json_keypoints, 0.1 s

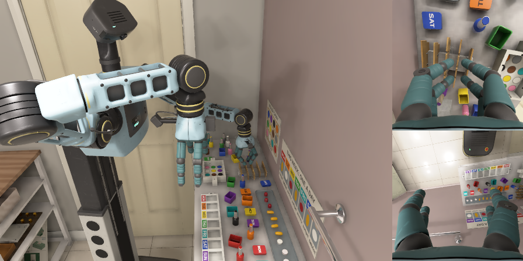R 365 -304 456, 0 0 -100, 0 100 0, 112, tips 19 -66 131, 19 66 131, -19 66 131, -19 -66 131. L 509 271 82, 8 -8 -99, -96 -28 -6, 12, tips 19 14 131, 19 -14 131, -19 -14 131, -19 14 131. Base. Camera 467 -841 831, -15 87 -46, 99 14 -5
{"right": {"points": [364.7, -304.5, 575.9, 364.4, -370.3, 455.8, 364.6, -238.6, 455.9], "thumb": [18.6, -65.9, 131.2], "index": [18.6, 65.7, 131.2], "middle": [-18.6, 65.7, 131.2], "ring": [-18.6, -65.7, 131.2]}, "left": {"points": [498.6, 280.8, 200.8, 493.3, 266.5, 80.7, 523.8, 275.5, 82.5], "thumb": [18.6, 13.9, 131.0], "index": [18.6, -14.1, 130.9], "middle": [-18.6, -14.1, 130.9], "ring": [-18.6, 14.0, 130.9]}, "base": [0.0, 0.0, 0.000]}

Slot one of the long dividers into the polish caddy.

{"right": {"points": [364.3, -304.4, 576.0, 364.1, -370.1, 455.9, 364.3, -238.4, 456.1]}, "left": {"points": [510.2, 274.6, 180.9, 496.6, 269.1, 60.7, 528.4, 274.8, 61.2], "thumb": [18.6, 14.1, 131.1], "index": [18.6, -14.0, 131.0], "middle": [-18.6, -14.0, 131.0], "ring": [-18.6, 13.9, 131.0]}, "base": [0.2, 0.0, 0.000]}
